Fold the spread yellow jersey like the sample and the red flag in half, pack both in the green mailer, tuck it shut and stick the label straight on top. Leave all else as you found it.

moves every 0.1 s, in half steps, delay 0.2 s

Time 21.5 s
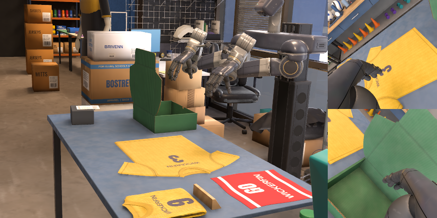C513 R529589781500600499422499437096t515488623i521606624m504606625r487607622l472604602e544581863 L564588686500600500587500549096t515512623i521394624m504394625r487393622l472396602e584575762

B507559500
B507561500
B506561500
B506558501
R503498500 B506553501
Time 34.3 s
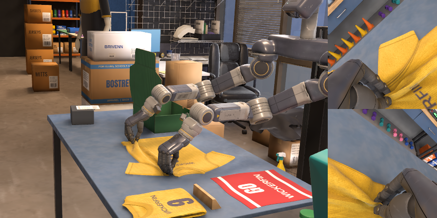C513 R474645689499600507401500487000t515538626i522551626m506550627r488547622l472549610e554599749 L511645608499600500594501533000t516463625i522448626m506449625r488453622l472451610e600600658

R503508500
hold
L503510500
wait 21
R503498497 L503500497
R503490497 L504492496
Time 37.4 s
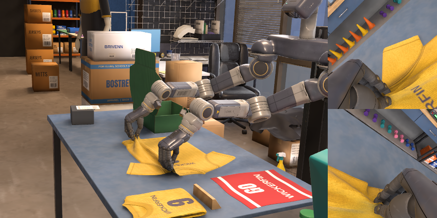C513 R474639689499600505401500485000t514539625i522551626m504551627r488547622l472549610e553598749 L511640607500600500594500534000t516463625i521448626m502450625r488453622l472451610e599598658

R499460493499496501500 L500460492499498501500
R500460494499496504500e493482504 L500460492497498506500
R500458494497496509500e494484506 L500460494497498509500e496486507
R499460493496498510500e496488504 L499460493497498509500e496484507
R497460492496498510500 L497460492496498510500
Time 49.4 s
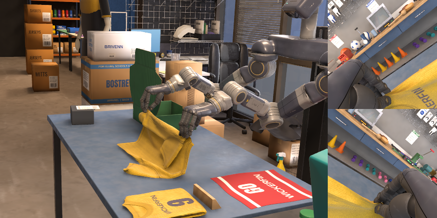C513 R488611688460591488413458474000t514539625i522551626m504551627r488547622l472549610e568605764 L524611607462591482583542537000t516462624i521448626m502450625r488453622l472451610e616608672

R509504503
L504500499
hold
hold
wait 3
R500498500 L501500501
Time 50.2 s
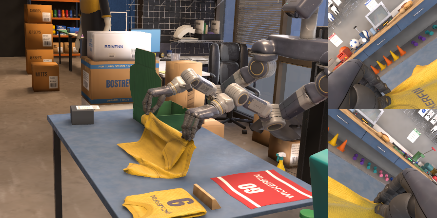C513 R490613689461591488413459473000t514539625i522551626m504551627r488547622l472549610e570607765 L526613608463591483583541538000t516462624i521448626m502450625r488453622l472451610e618609672

hold
R503498500
L503498497
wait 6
R507502501501500499500 L507502501
R511508503 L514508503501500499500
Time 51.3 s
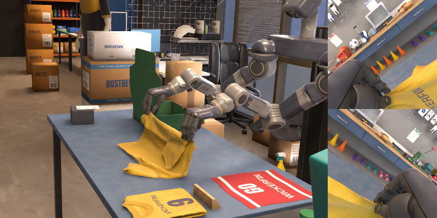C513 R489613690461591488413459474000t514539625i522551626m504551627r488547622l472549610e570607765 L526613608463591483583541538000t516462624i521448626m502450625r488453622l472451610e618609672

R520514506 L520514506
R524518507500500497500 L523520508500500497500e518508507
R527522510501500496500 L528524508501500496500
R530526510501498496500 L530526510
R530526510e528512511 L530526510503500497500
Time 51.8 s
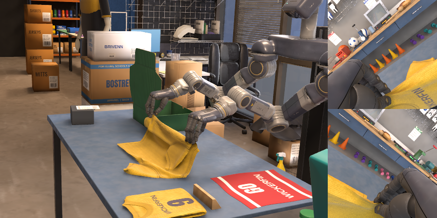C513 R494617691463592489412461473000t514539625i522551626m504551627r488547622l472549610e574610766 L530617609464592483584539538000t516462624i521448626m502450625r488453622l472451610e622611673

R530526510503500497500 L531526511503500494500
R528526511501500496500 L531528511
R528526511501498496500 L528528511503502497500
R530526513 L528526511
R528526511503498497500 L528526511501500496500
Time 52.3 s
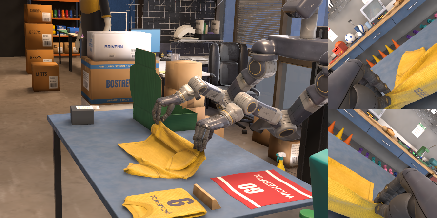C513 R502625695466594489411465472000t514539625i522551626m504551627r488547622l472549610e584615769 L538625613467593486585535538000t516462624i521448626m502450625r488453622l472451610e633618674

R528526511501498496500 L528526511
R528526511501498496500 L528528511501500496500e535510504
R530526513 L528528511e535508504
R528526514500498497500 L530528513501500496500
R528528511500496497500 L528528511
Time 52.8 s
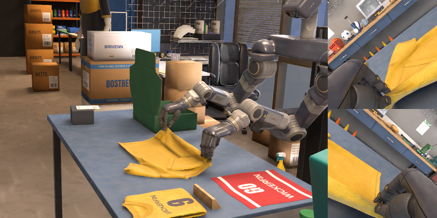C513 R509632698469595490410468470000t514539625i522551626m504551627r488547622l472549610e592618770 L545632616470594487586533538000t516462624i521448626m502450625r488453622l472451610e641621673

R528526511501496499500 L528528511
R527524513501496499500e533496515 L527526510501500499500
R523522511501496499500 L524522510
R517518508 L518518507
R514512506500498500500 L513512504
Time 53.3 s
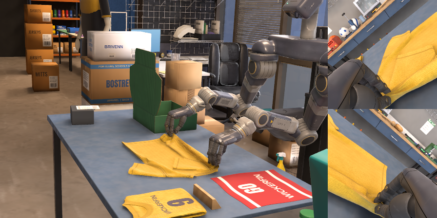C513 R517641702471595490411469467000t514539625i522551626m504551627r488547622l472549610e605620773 L553641620472595488587531539000t516462624i521448626m502450625r488453622l472451610e654625672

L507506501
hold
hold
hold
hold
Rt506538480i497479490m501488493r500501500l500502500 Lt504464481i497523489m503509495r500499500l500499500
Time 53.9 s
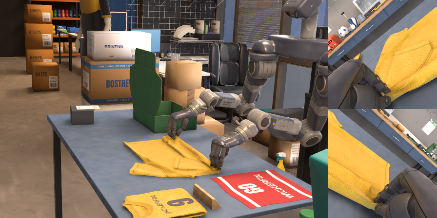C513 R518642702471595489411469466000t514539625i522551626m504551627r488547622l472549610e608619774 L554643620472595488587531539000t516462624i521448626m502450625r488453622l472451610e656625672

Rt504520491i499493497m500500497r499508500l498508501 Lt502481492i499506497m502500498r499491501l499495500
Rt502495499i499511500m501515501r499518501l498517501 Lt500504499i500490500m502486501r499481500l499483501
Rt501483500i499518500m501516500r500518500l500518500 Lt499514500i499483499m501486500r500480500l500482500
Rt501480501i499519500m502514499 Lt499517501i499483499m501485500
Rt500485500i500513499m501509498r501508499 Lm501490500r501493499l501493499
Rt500495499i500504499m501505499l501505499 L503498500t500505500i500497500m500494500l501495499
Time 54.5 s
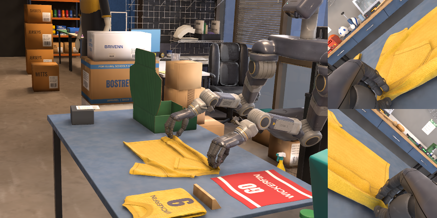C513 R518642702471595489411469466023t515528625i521566626m503566626r487565622l472567610e607619774 L554643620472595488587531539023t515472624i521433626m504435625r487432622l472433610e656625672

Rt500500499 Lt501500500m500498500
Rt500501500i500499500 Lt500499500r500499500
Rm500500501r500501500 Ll500499500
hold
hold
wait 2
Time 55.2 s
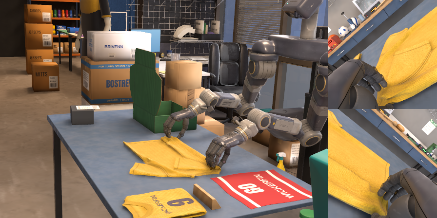C513 R518642702471595489411469466032t515523624i521570625m504570626r488571622l472572609e607619774 L554642621472595488587531539032t515477625i521430626m504430625r488430621l472428609e656625672

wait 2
R503496500 L504496499
R507490501500498497500 L507490501501500499500
R510480501501498496500 L509482503501500496500
R511470500503500494500 L509472503503498494500
R510464496503502491500 L507466501504498493500
R506462491503502491500 L501464501503500491500
R500464489503504491500 L496464499503500491500
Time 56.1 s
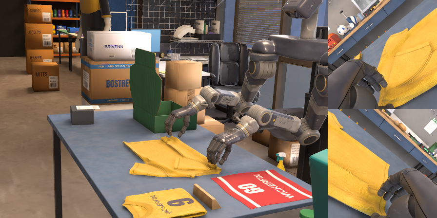C513 R520639703474596490410472465032t515523624i521570625m504570626r488571622l472572609e605617776 L556639621475596489588528540032t515477625i521430626m504430625r488429621l472428609e654623674

R496464484504506490500 L491464497506500491500
R490464482504506490500 L486464497506500491500
R486466477503506491500 L477466494503500491500
R483468475503504491500 L473468493503500491500
R477470472504504493500 L472470492504500493500
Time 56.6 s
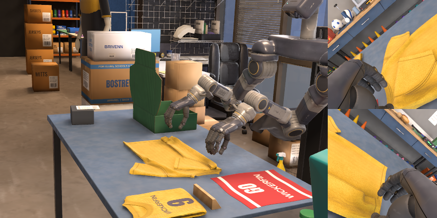C513 R518628699484599494407483469032t515523624i521570625m504570626r488571622l472572609e585613773 L553628621484598493590518541032t515477624i521430626m504430625r488429621l472428609e636615679

R477474475503504494500 L472474492504500493500
R482480479501504496500 L477480492
R489488486500502497500 L486488494501500499500
R499494493
Re496492501
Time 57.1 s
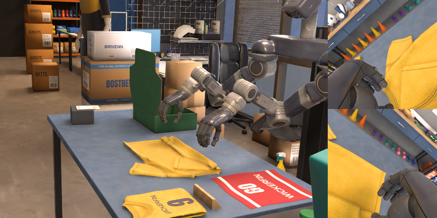C513 R513622693490599497405489472032t515523624i521570625m504570626r488571622l472572609e572607768 L546622619490599495590511541032t515477624i521430626m504430625r488429621l472428609e625607679

hold
hold
B503500500
B512500500
B523500500
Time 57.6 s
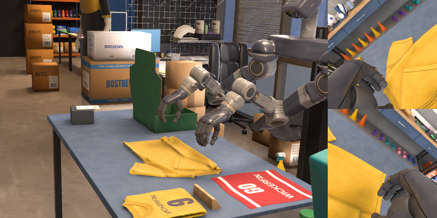C513 R512621692490599497405490472032t515523624i521570625m504570626r488571622l472572609e570606767 L545621619490599496590511541032t515477624i521430626m504430625r488429621l472428609e623607679

L496502496 B527500500
B520500500
hold
hold
hold
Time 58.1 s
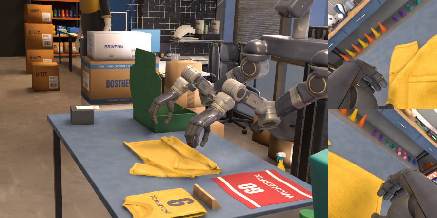C513 R502622687491600497405490472032t515523624i521570625m504570626r488571622l472572609e561606763 L535622614491600496591510541032t515477624i521430626m504430625r488429621l472428609e614607675

hold
hold
hold
hold
hold
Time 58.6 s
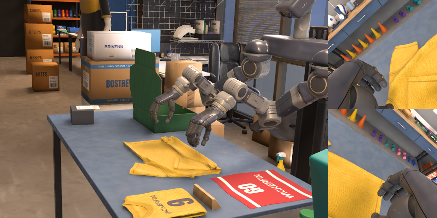C513 R503621688490599497405490472032t515523624i521570625m504570626r488571622l472572609e562606763 L536621615490599496590510541032t515476624i521430626m504430625r488429621l472428609e614607675

hold
hold
hold
L493494499501500501500
L476486502501502504500e484504485
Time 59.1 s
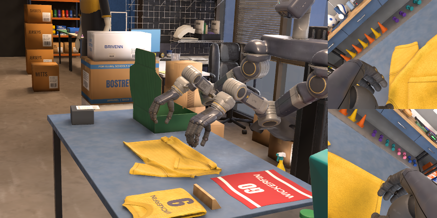C513 R503621688490599496405490472032t515523624i521570625m504570626r488571622l472572609e562606763 L536621615490599496590511541032t515477624i521430626m504430625r488429621l472428609e614607675

L459476504501504507500e474512469
L448474505503504508500e467514459
L441472503504504507500e460514449
L438476503503506503500e457514441
L442486502500506500500e460514435
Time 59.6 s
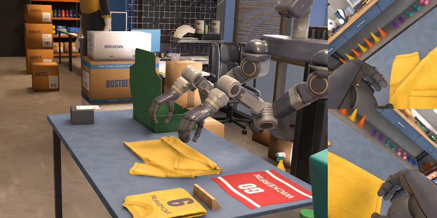C513 R503621688490599496405490472032t515523624i521570625m504570626r488571622l472572609e562606763 L527617616486599497591514539032t515476624i521430626m504430625r488429621l472428609e609608669

L452500497500504497500e469516432
L462512493501502493500e473514434
L473520490500502492500e478512439
L484524487499500490500e486510449
L491522489500498492500e491508460
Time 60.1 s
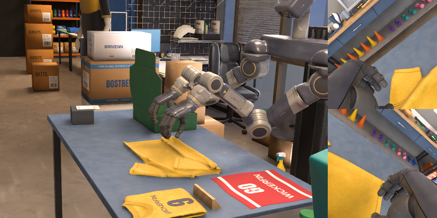C513 R503621688490599497405490472032t515523624i521570625m504570626r488571622l472572609e562606763 L512615616489599499593511536032t515477624i521430626m504430625r488429621l472428609e599612652

L499512493500500494500e494504477
L501504496
L501498499
hold
L503498500
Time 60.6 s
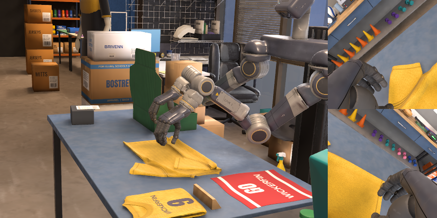C513 R503621688490599497405490472032t515523624i521570625m504570626r488571622l472572609e562606764 L509620614496600498593505536032t515477624i521430626m504430625r488429621l472428609e597614643

hold
L500498500
L490492504500502503500e494498489
L477486511501504504500e489494477
L468484516503506506500e483490466
L460484514501506504500e480488458
L459488513503506503500e477484449
